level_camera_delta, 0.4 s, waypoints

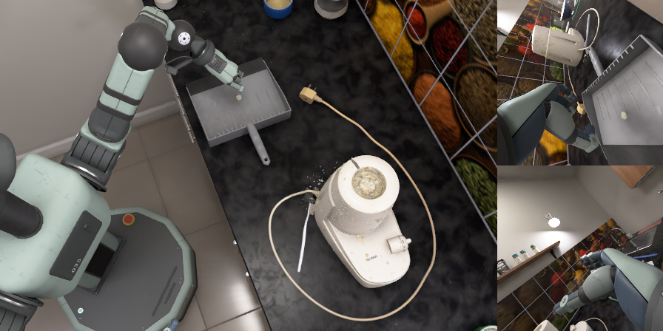R -116 865 -14, 75 -17 64, 61 -17 -77, 81, tips 13 -10 103, 18 89 104, 3 90 105, -11 90 102. L -64 1127 646, 29 92 24, -74 6 67, 32, tips 13 -8 92, 13 -69 92, 5 -36 62, -8 -34 55. Camera 1251, -2 94 34, 100 2 0

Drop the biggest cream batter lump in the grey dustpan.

R500500500 L497491498500500500499t500499500i500500500m500500500r500500500
